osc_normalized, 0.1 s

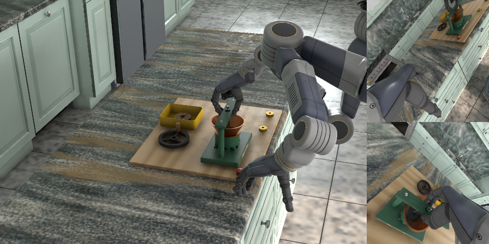R 497 -221 1035, -1 -6 -100, 99 -17 0, 24, tips 14 28 123, 23 67 125, 5 67 125, -10 43 56, -22 42 51. L 369 290 1084, 0 0 -100, -82 57 0, 96, tips 15 12 123, 21 -105 124, 4 -106 125, -13 -107 122, -28 -104 102. Base. Camera 384 1392 1865, 14 -87 -47, -99 -14 -3

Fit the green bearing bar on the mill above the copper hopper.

[0.000, 0.000, -0.016, 0.000, 0.000, 0.000, 0.81, 0.000, 0.000, 0.000, 0.000, 0.000, 0.000, 0.000, 0.000, 0.000, 0.000, 0.000, 0.000, 0.000, 0.000, 0.000, 0.000, 0.000, 0.000, 0.000, 0.000, 0.000, -1.00, 0.000, 0.000, 0.000, 0.000, 0.000, 0.000, 0.000, 0.000, 0.000, 0.000, 0.000, 0.000, 0.000, 0.000, 0.000, 0.000, 0.000, 0.000]
